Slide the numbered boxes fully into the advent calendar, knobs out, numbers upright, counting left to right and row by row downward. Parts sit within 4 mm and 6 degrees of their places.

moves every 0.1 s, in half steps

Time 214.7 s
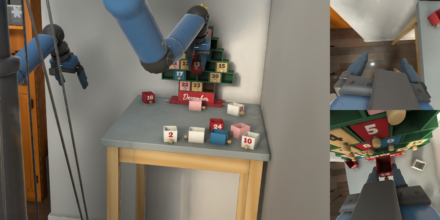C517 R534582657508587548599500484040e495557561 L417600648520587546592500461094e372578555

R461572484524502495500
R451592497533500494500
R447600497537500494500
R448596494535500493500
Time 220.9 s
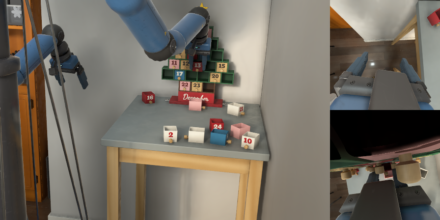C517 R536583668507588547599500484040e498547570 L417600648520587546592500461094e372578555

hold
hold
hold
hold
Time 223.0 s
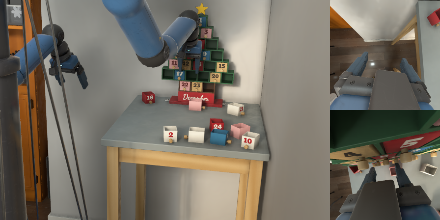C517 R528586666508588546599500483056e493551568 L417600648520587546592500461094e372578555

R494504437500520500500
R494516406500536500500
R493524387500552500500
R493528378500560500500
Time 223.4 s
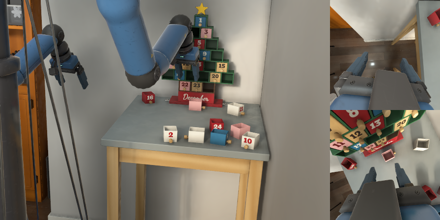C517 R527590645522588542589500454056e487564554 L417600648520587546592500461094e372578555

R493530376500562500500
R493532376500562500500
R493532376498564499500
R492530373498564499500
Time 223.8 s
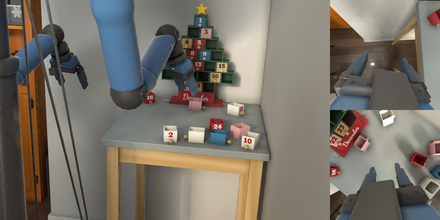C517 R526597618539588527557500418056e478575535 L417600648520587546592500461094e372578555

R491530372500562500500
R491530372499562502500
R490530374497562501500
R490530379498560499500
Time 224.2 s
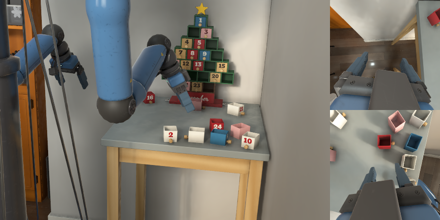C517 R524603590546588507514500401056e471579518 L417600648520587546592500461094e372578555

R490528390498556499500
R490524416498542499500
R493518445500526500500
R498510473499514502500
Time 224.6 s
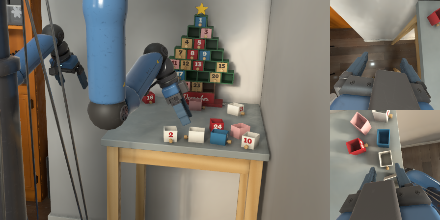C517 R523608574546588494487501401056e467580507 L417600648520587546592500461094e372578555

hold
hold
hold
R504530500
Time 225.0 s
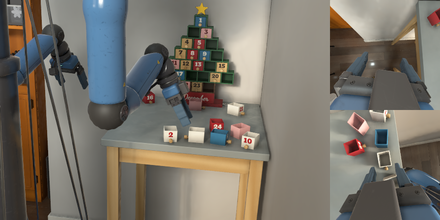C517 R523609574546588493486500401056e467580507 L417600648520587546592500461094e372578555

R510558498501502498500
R510554498
R507536499
R503518499
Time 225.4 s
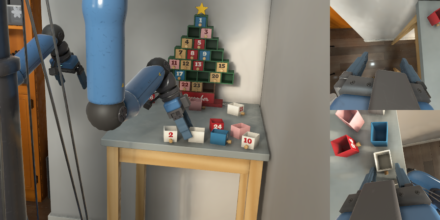C517 R525620574547588493484500401056e466580505 L417600648520587546592500461094e372578555

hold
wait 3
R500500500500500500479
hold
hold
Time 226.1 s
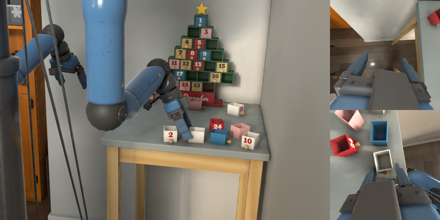C517 R525620574547588493485500401050e466580505 L417600648520587546592500461094e372578555

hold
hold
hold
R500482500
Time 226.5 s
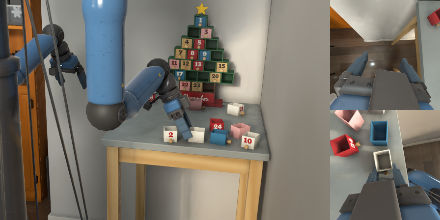C517 R525619574547588493485500401040e466580505 L417600648520587546592500461094e372578555

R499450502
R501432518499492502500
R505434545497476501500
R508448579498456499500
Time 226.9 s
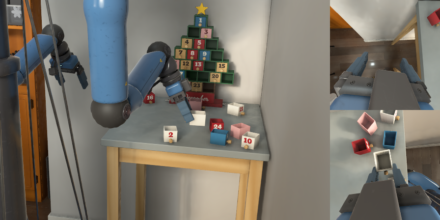C517 R525606581547588499498499400041e468580510 L417600648520587546592500461094e372578555

R510466610500438500504
R511478628502428501500
R511480635502424501504
R509480634502422501500
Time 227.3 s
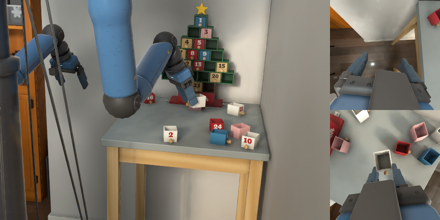C517 R527600609540589523551499414040e474578525 L417600648520587546592500461094e372578555

R507480633502424501500
R507480633502424501500
R505478632502422501500
R505480623502428501500
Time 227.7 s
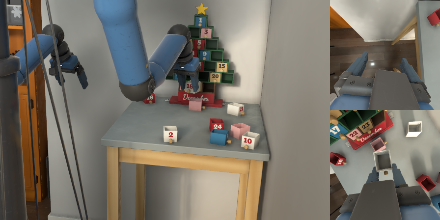C517 R528596639520589541590500456040e483571543 L417600648520587546592500461094e372578555

R505482613502438501500
R506488594502456501500
R507492570502476501500
R506496544503490499500
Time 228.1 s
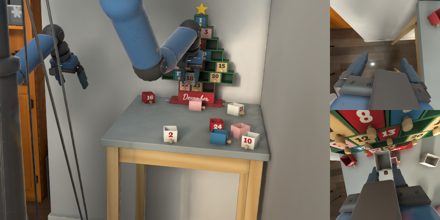C517 R529594657507589546599500484040e491560559 L417600648520587546592500461094e372578555

hold
R499500502500500500500
hold
hold
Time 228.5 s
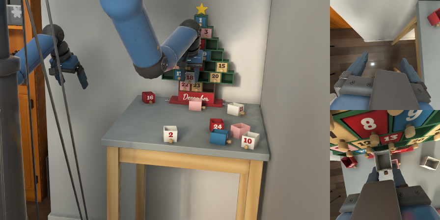C517 R529594658507588546599500484040e492558560 L417600648520587546592500461094e372578555

R501500507
R504500517
R504498526
R506498533
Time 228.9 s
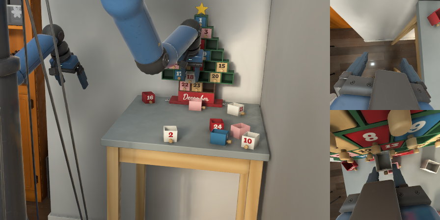C517 R529594663507588546599500484040e493556563 L417600648520587546592500461094e372578555

R506500537
R506500537
R504500521
R501498507
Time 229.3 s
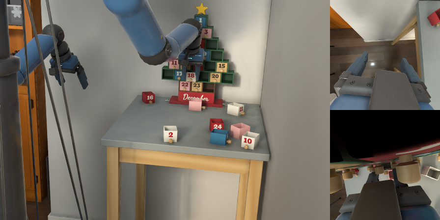C517 R530594669507588546599500484040e494550569 L417600648520587546592500461094e372578555

hold
hold
R500500500500500500516
R500500500
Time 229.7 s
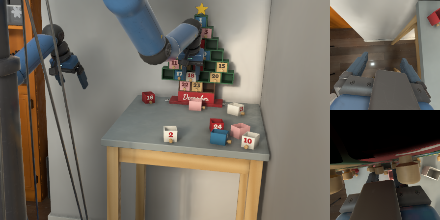C517 R530594669507588546599500484040e494550569 L417600648520587546592500461094e372578555

hold
hold
hold
hold
R498500495
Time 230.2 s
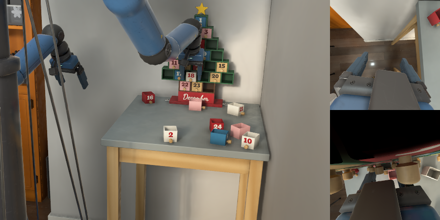C517 R530594669507588546599500484056e494550569 L417600648520587546592500461094e372578555

R495504476
R495508459
R514512456
R533514462
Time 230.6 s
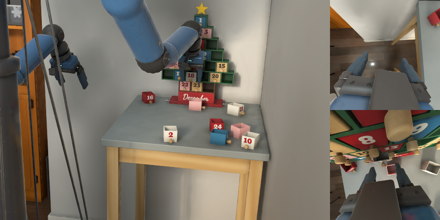C517 R531595662508588546599500484056e493555563 L417600648520587546592500461094e372578555

R536512481
R529506503
R519502523
R508498532
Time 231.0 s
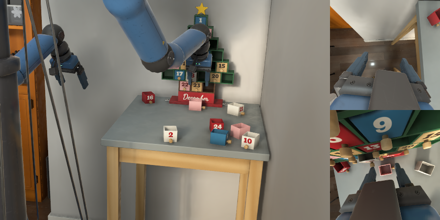C517 R538597662507588546599500484056e497553564 L417600648520587546592500461094e372578555

R503498525
R501498513
R502498505
hold
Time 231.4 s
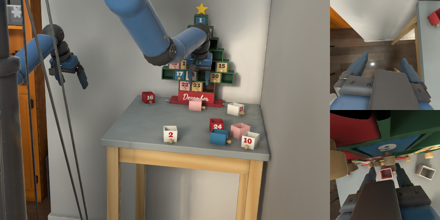C517 R538597665507589546599500484056e498550567 L417600648520587546592500461094e372578555

hold
hold
R502498468500502500500
R507498431497504501500
